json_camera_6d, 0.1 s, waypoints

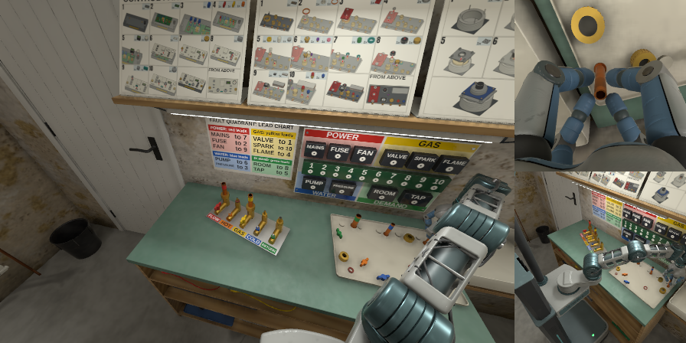R 728 256 749, -1 79 61, -24 -60 77, 27, tips 0 -23 158, 23 0 157, 0 23 158, -23 0 157. Base. Camera 735, 0 -79 -61
{"arm": {"position": [0.728, 0.256, 0.749], "rotation": [-0.970, 0.145, -0.196, -0.244, -0.596, 0.766], "gripper": 0.027, "thumb": [0.000, -0.023, 0.158], "index": [0.023, 0.000, 0.157], "middle": [0.000, 0.023, 0.158], "ring": [-0.023, 0.000, 0.157]}, "base": [0.000, 0.000, 0.000]}

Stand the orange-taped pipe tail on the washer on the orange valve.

{"arm": {"position": [0.729, 0.273, 0.761], "rotation": [-0.970, 0.147, -0.195, -0.244, -0.596, 0.765], "gripper": 0.027, "thumb": [0.000, -0.023, 0.157], "index": [0.023, 0.000, 0.157], "middle": [0.000, 0.023, 0.157], "ring": [-0.023, 0.000, 0.157]}, "base": [0.000, 0.000, 0.000]}
